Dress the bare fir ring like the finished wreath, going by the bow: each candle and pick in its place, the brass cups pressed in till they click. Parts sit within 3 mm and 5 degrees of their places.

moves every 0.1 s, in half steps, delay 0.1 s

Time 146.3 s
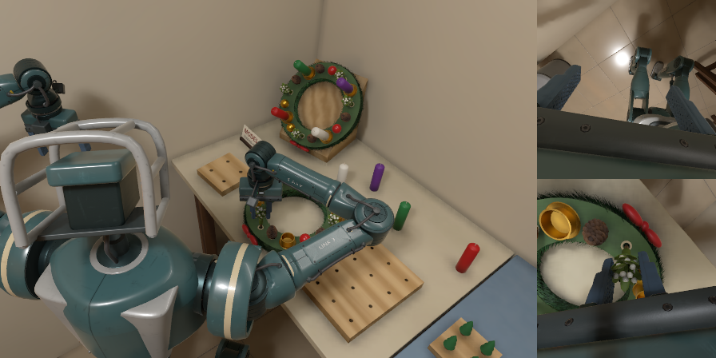C544 R496713434500600500400500499030e558667392 L377664436500600500598500482110e320627390

R500512500
R500512500
R500510500
R500510500
R500510500
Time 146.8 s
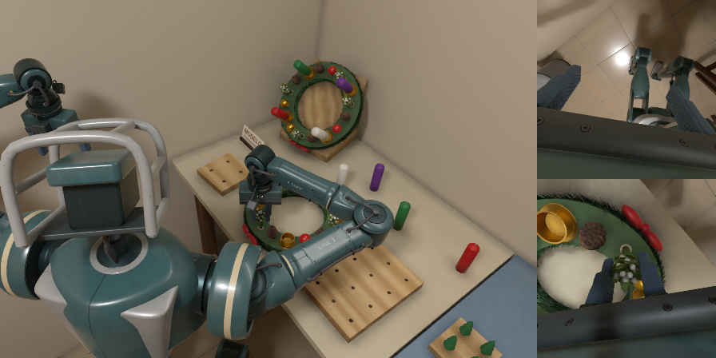C544 R496716434500600500400500499030e558669391 L377664436500600500598500482110e320627390

R500510500
hold
hold
R500502500498500499509
hold
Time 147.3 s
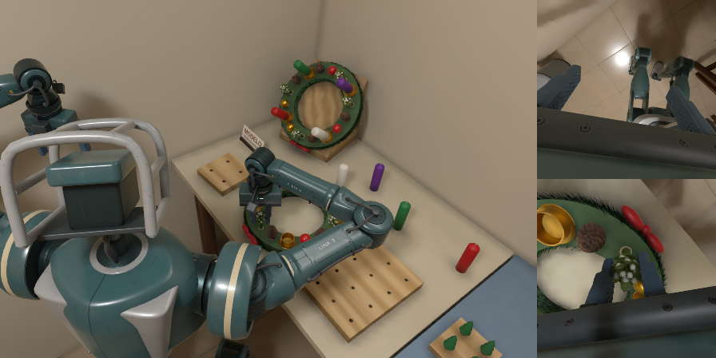C544 R496717433500600500400500499032e558669392 L377664436500600500598500482110e320627390

hold
hold
R500498500
R500488500
R500474500
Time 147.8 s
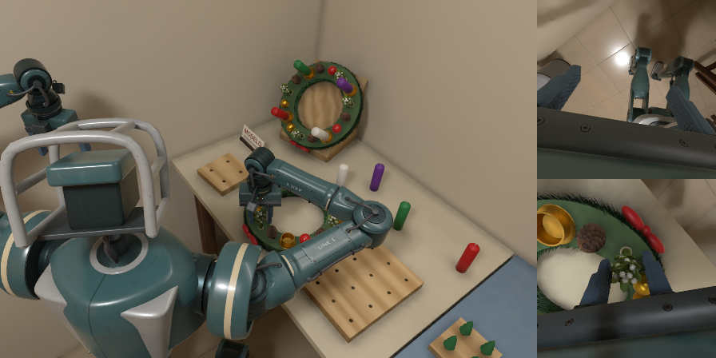C544 R496716433500600500400500499039e558669392 L377664436500600500598500482110e320627390

R500458500
R504444500
R521436501
R540436504
R568448505
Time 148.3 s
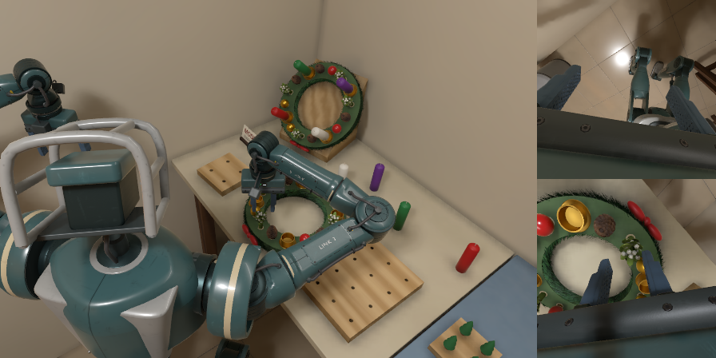C544 R500702434501600500400501499039e558664390 L377664436500600500598500482110e320627390

R590462508
R601476510499500502500
R602484511499500502511e522500447
R602488511e518502452
R605490510
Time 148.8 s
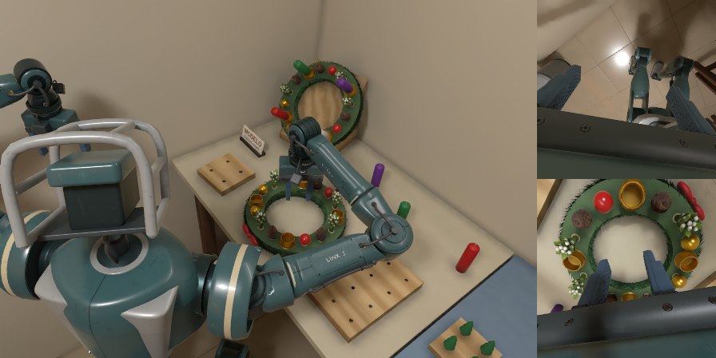C544 R526695437499600500400499499050e564664376 L377664436500600500598500482110e320627390

R605492510
R603492509
R602492511
R602492511
R604492512
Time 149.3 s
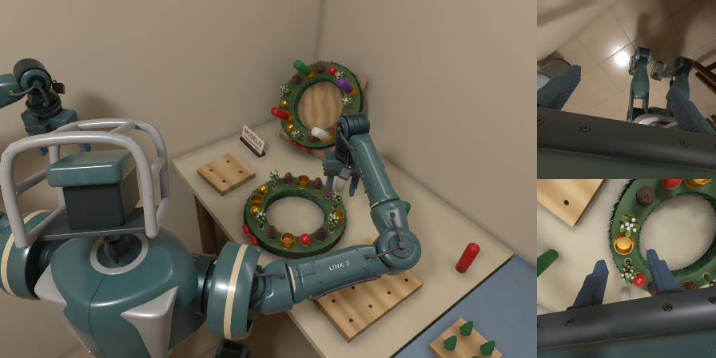C544 R555692440500600500400500499050e566666371 L377664436500600500598500482110e320627390

R602492511
R602492511
R604494512
R604500512
R598508513
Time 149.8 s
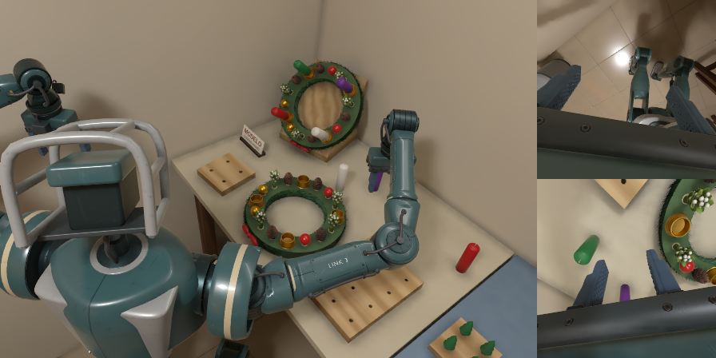C544 R583691442500600500400500499050e565664375 L377664436500600500598500482110e320627390

R585520512501500498500
R566532509
R541534507
R517530506501500498500
R505518503
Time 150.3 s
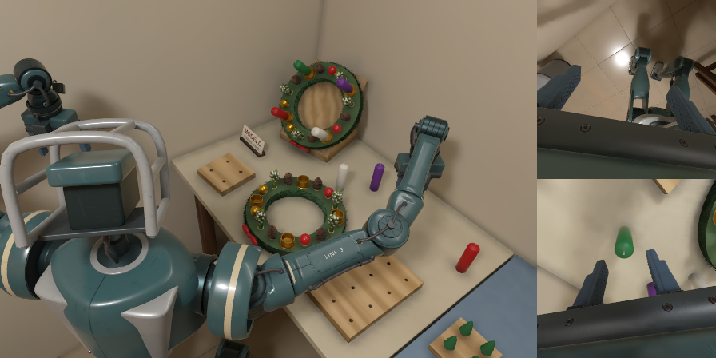C544 R599698444500600500400500499050e562665382 L377664436500600500598500482110e320627390

hold
hold
hold
R500524500
R502550501e508514488
R503572499
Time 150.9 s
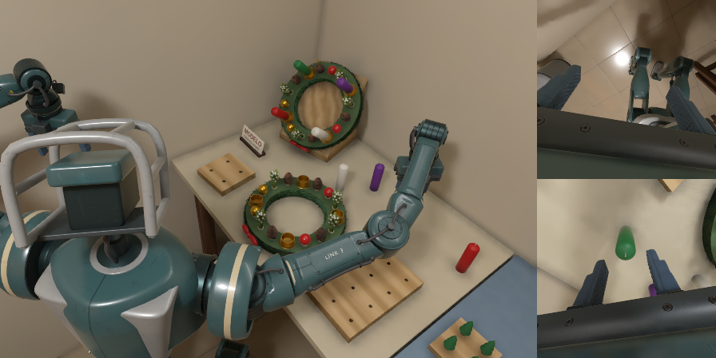C544 R599702444500600500400500499050e563667380 L377664436500600500598500482110e320627390

R502574501
R500556500
R500528500
R500508500
R500502500
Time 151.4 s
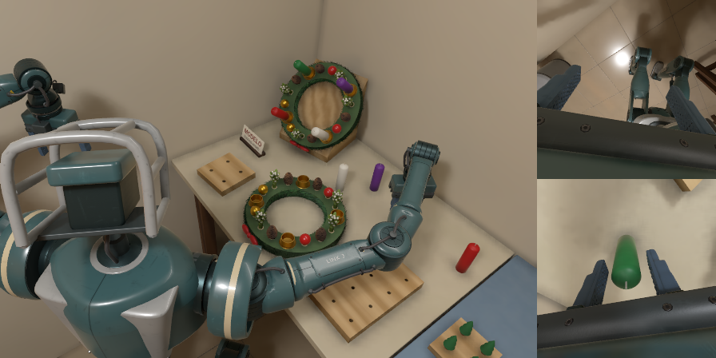C544 R599716444500600500400500499050e565671378 L377664436500600500598500482110e320627390

hold
R500500500500500500477
hold
hold
hold
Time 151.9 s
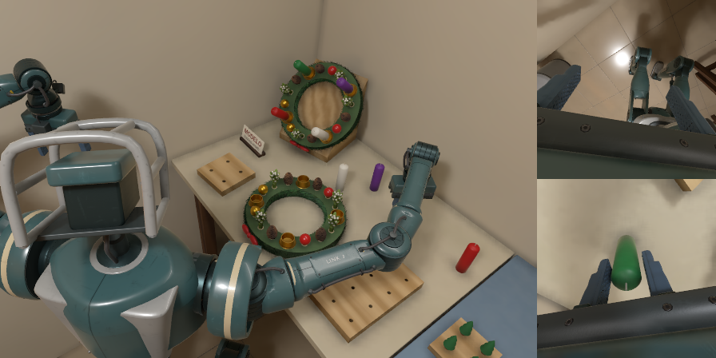C544 R599716444500600500400500499030e565671378 L377664436500600500598500482110e320627390

hold
hold
hold
R500500500500500500497
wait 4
R500488500
R497474501
R480458509
R460450522
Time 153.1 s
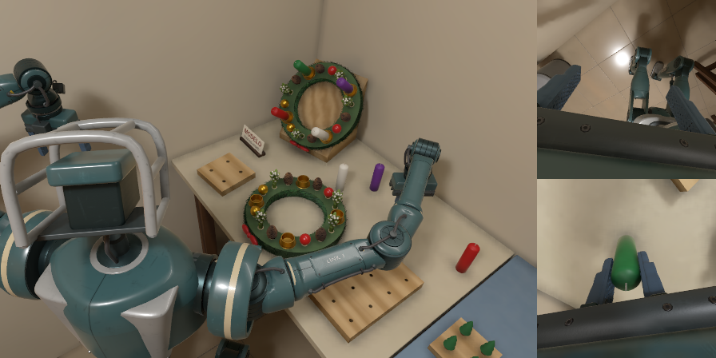C544 R598711445500600500400500499029e564669378 L377664436500600500598500482110e320627390

R435454535
R417462542
R410470545
R409472546
R408474548
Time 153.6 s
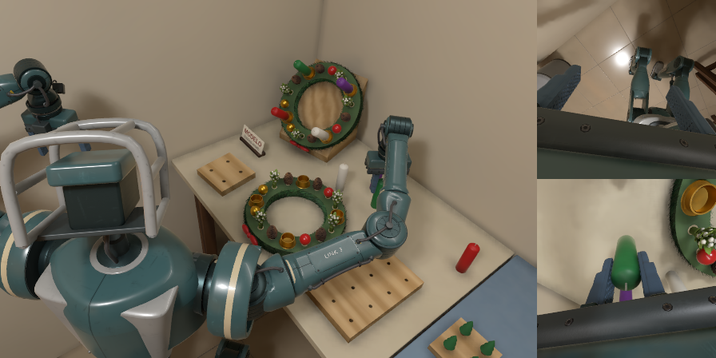C544 R576701456500600500400500499029e562666384 L377664436500600500598500482110e320627390

R406476547
R409476546500500500500
R410476545e470480543
R409476546
R406478547
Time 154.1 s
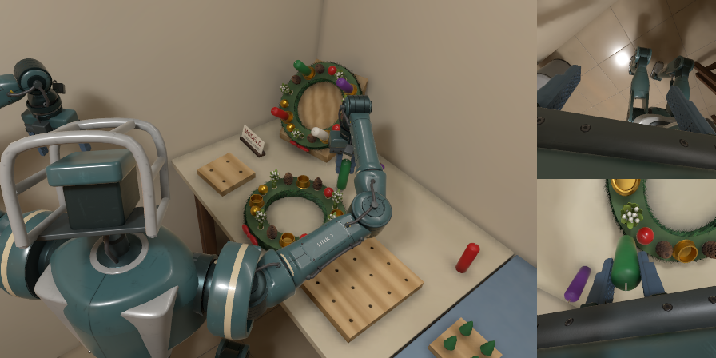C544 R551695468500600500400500499029e554662396 L377664436500600500598500482110e320627390

R408486548
R412496546
R426514538
R444530528
R471536515
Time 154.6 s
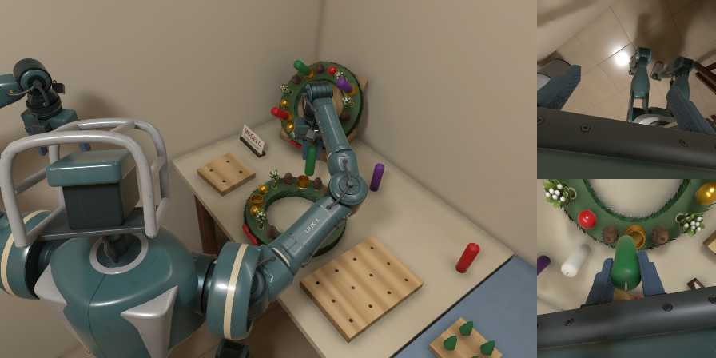C544 R530696479500600500400500499029e544662408 L377664436500600500598500482110e320627390

R490532505
R500518500
hold
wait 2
R500500500
R501504503
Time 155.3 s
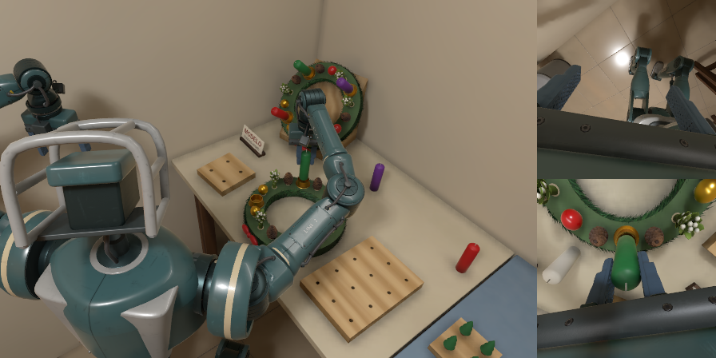C544 R528701480500600500400500499029e544664408 L377664436500600500598500482110e320627390

R500506504
R501510503
R500510500
R500510500
R500510500
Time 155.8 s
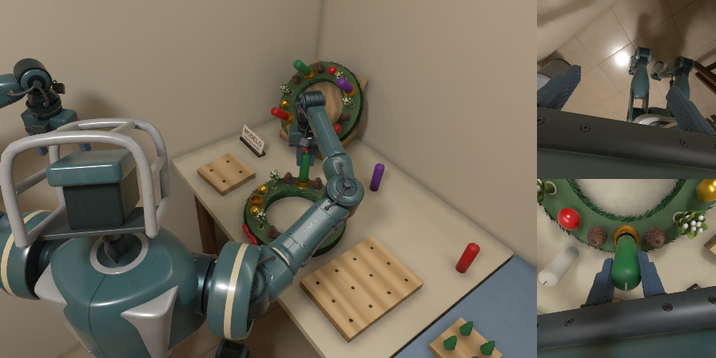C544 R528703480500600500400500499029e544665408 L377664436500600500598500482110e320627390

R500512500
R500514500
R500512500
R500510500
R500510500
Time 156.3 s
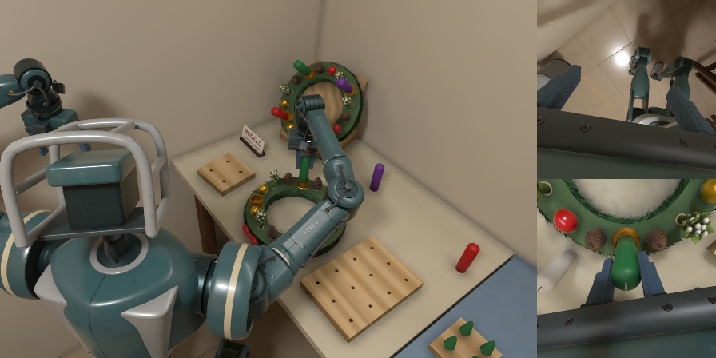C544 R528706480500600500400500499029e544666408 L377664436500600500598500482110e320627390

R500508500
hold
hold
hold
R502500501500500500509
hold
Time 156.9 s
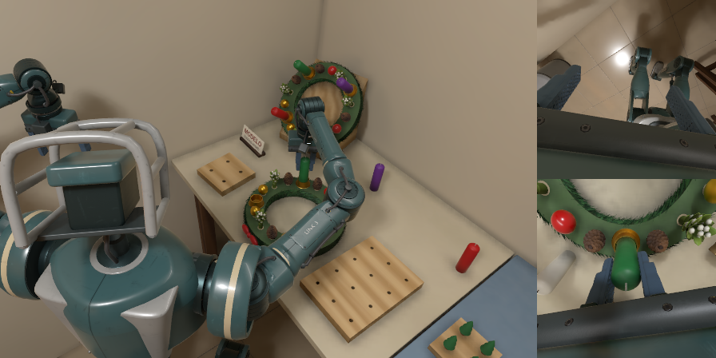C544 R528707480500600500400500499030e545667408 L377664436500600500598500482110e320627390

hold
hold
R498490499
R498474499
R500454500
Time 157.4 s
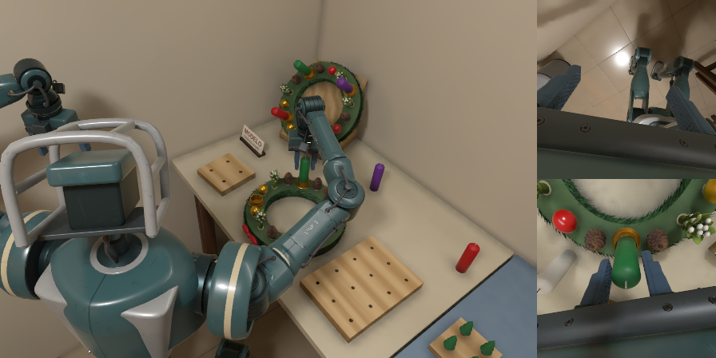C544 R528705480500600500400500499038e544666408 L377664436500600500598500482110e320627390

R499432502
R508432503503498499500
R527448503506494499500
R551472506509490501512
R572488510515484502500
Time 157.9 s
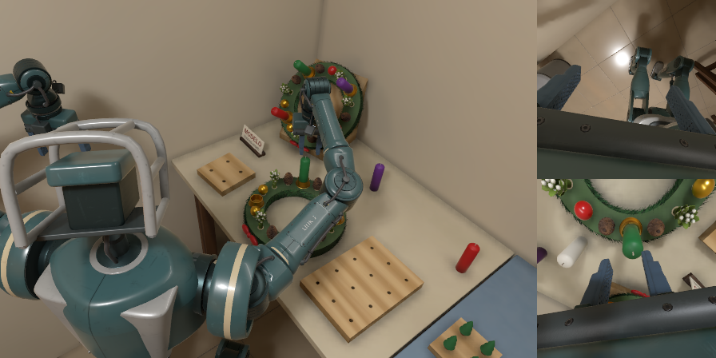C544 R534691481500600504400500495040e543659408 L377664436500600500598500482110e320627390

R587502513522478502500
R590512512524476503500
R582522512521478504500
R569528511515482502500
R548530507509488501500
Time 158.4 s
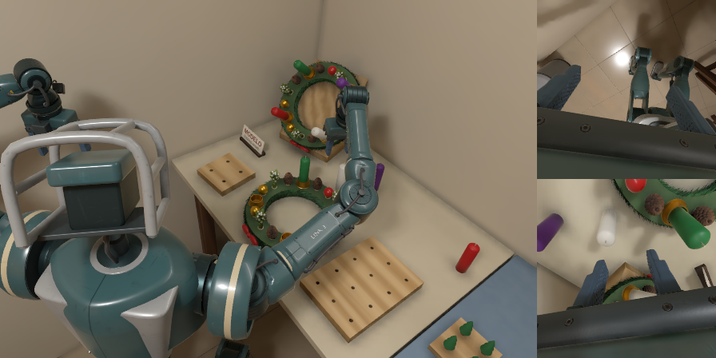C544 R556694484494598521403500475050e550663401 L377664436500600500598500482110e320627390

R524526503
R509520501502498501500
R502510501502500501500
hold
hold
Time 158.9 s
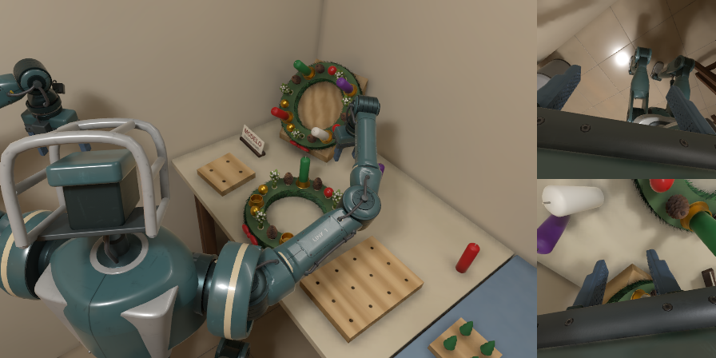C544 R559698485493597524404500473050e552665400 L377664436500600500598500482110e320627390

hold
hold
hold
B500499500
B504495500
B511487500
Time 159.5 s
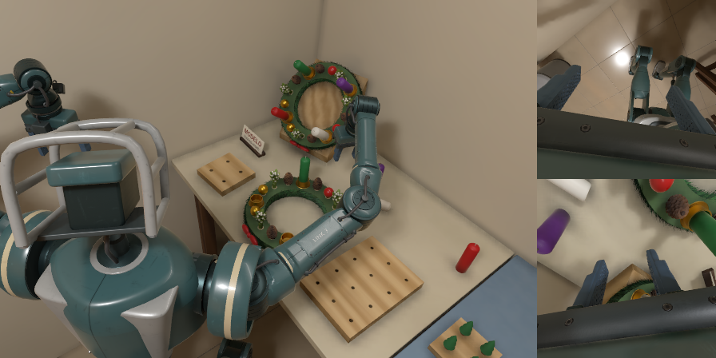C544 R560698485493597524404500473050e553665400 L377664436500600500598500482110e321627390

B518479500
B521475501
B520477501
B514483500
B507491500
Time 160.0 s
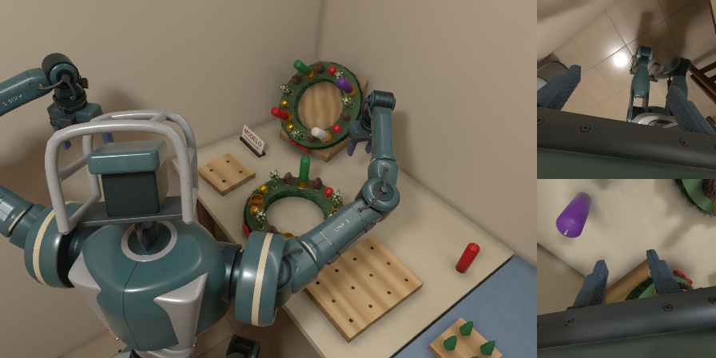C544 R573699493493597524404500473050e565665408 L391664444500600500598500482110e333627397

hold
hold
hold
hold
hold
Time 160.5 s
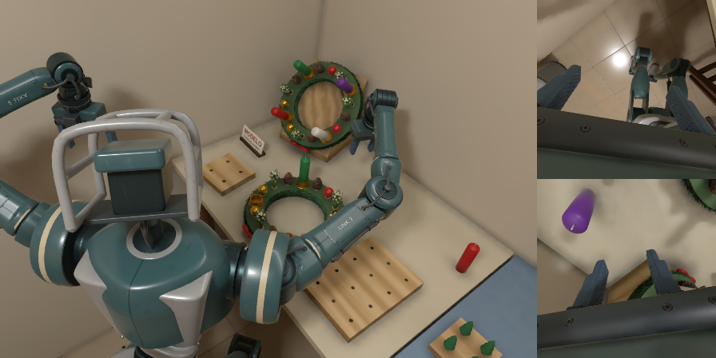C544 R573698493493597524404500473050e566665408 L391664444500600500598500482110e334627397

hold
R504490493502496501500
R510482485506490502500
R520486468514478504500
R529496454519466507500
R533508445522458514500
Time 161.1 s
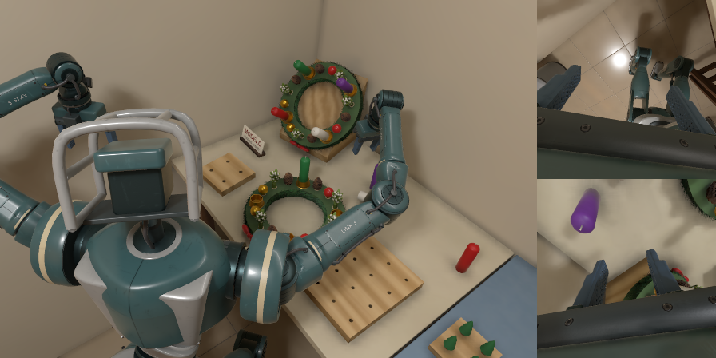C544 R576696488488595529408500462050e572667399 L391664444500600500598500482110e334627397

R531514444524452518500
R532520442524450518500
R530526441523452519500
R530542441519456522500
R528556444516460520500
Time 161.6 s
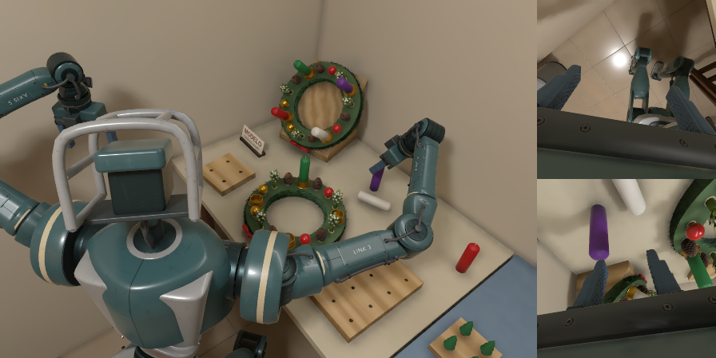C544 R585701472459583538433500426050e580675384 L391664444500600500598500482110e334627397

R521562459509472513500
R512560477506486506500
R505548489
R500532496500498500500
R500516500
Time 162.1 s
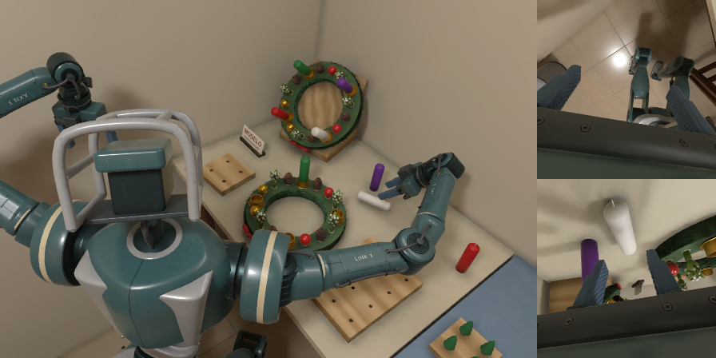C544 R589716464445576535447500415050e580680381 L391664444500600500598500482110e334627397

R500506500
hold
hold
R502514501
R503532499
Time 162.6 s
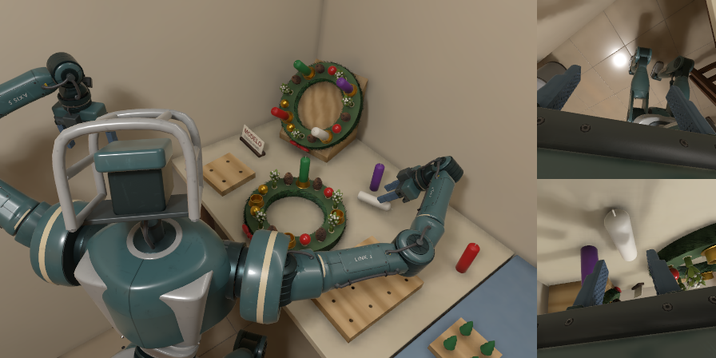C544 R589717464446577534447500415050e580681381 L391664444500600500598500482110e334627397

R501546498
R500548500
R500538500
R500524500
R500510500
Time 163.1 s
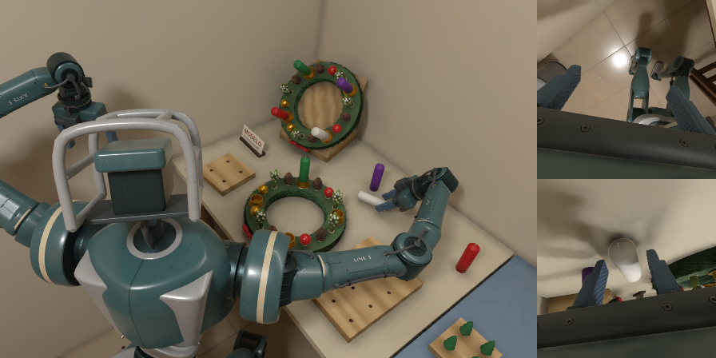C544 R589728464445577534447500415050e580684381 L391664444500600500598500482110e334627397

hold
hold
R500500500500500500477
hold
hold
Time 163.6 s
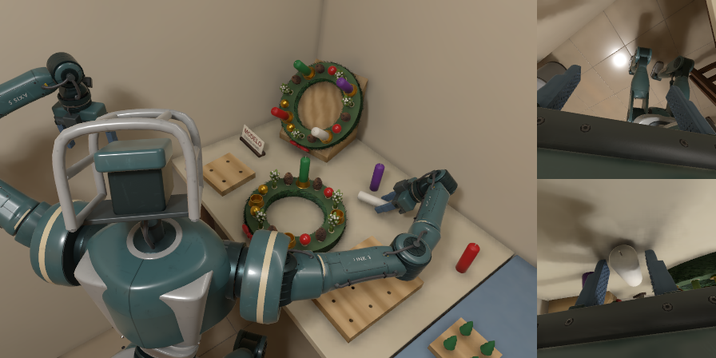C544 R589729464445577534447500415038e580684381 L391664444500600500598500482110e334627397

hold
hold
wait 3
R500486500
R500470500
R497444498498502499500
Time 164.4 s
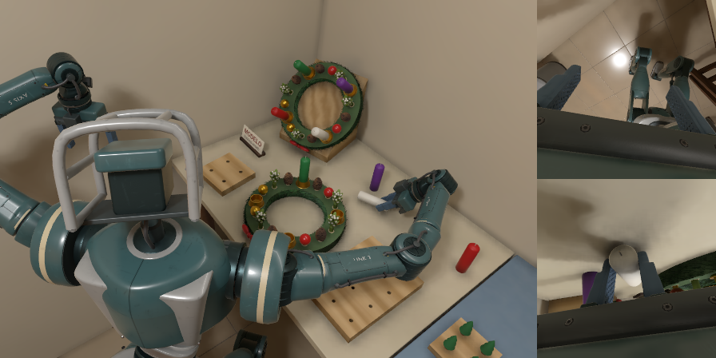C544 R589727464445577534447500415029e580683381 L391664444500600500598500482110e334627397

R490420496498506496500
R480408490494512491500
R469408482490518486500
R463424476486524484500
R461440475485528483500
